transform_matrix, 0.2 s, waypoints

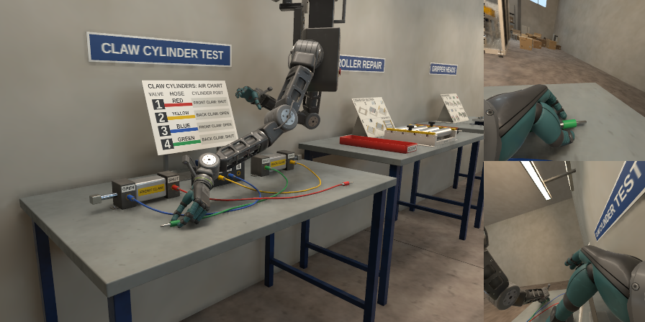R 300 118 323, -34 85 -41, 60 53 60, 96, tips 15 -12 123, 21 106 124, 4 106 125, -13 107 122. L 326 893 13, 50 53 -68, 73 -69 0, 16, tips 16 -25 124, 15 -68 125, 6 -44 74, -10 -40 66. Base. Camera -112 1824 413, 25 -94 -21, -97 -26 1
right matrix: -0.727 0.598 -0.338 0.300 0.044 0.532 0.846 0.118 0.685 0.600 -0.413 0.323; gripper: 0.096; thumb: 0.015 -0.012 0.123; index: 0.021 0.106 0.124; middle: 0.004 0.106 0.125; ring: -0.013 0.107 0.122
left matrix: 0.469 0.725 0.504 0.326 0.494 -0.688 0.531 0.893 0.732 0.000 -0.682 0.013; gripper: 0.016; thumb: 0.016 -0.025 0.124; index: 0.015 -0.068 0.125; middle: 0.006 -0.044 0.074; ring: -0.010 -0.040 0.066
base: 0.000 0.000 0.000

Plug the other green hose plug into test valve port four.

right matrix: -0.727 0.598 -0.338 0.300 0.045 0.532 0.845 0.118 0.686 0.599 -0.413 0.323
left matrix: 0.470 0.726 0.502 0.326 0.497 -0.688 0.529 0.892 0.729 0.001 -0.684 0.011; gripper: 0.010; thumb: 0.015 -0.030 0.124; index: 0.015 -0.064 0.125
base: 0.000 0.000 -0.001
